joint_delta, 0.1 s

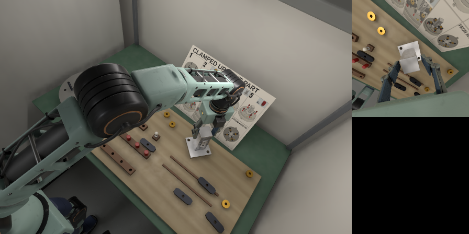R joints 23 50 8 68 -7 62 -67, 620 -200 146, 0 0 -100, 79 -61 0, 70. Torso joints 441. Base. Camera 203 -291 821, 48 27 -83, 64 -76 12

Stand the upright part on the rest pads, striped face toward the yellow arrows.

R500500501500499500497460
